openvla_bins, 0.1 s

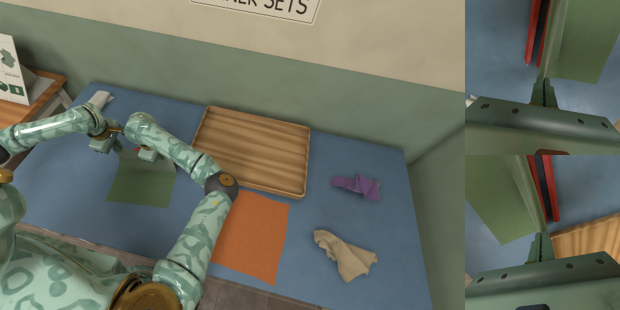R -261 4 856, 0 38 92, 25 -89 37, 2. L -423 -28 868, 0 38 93, -23 90 -37, 2. Base. Camera 874, 5 -53 -85

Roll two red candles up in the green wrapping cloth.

130 125 138 125 127 128 1 130 124 138 125 128 128 8 128 128 128
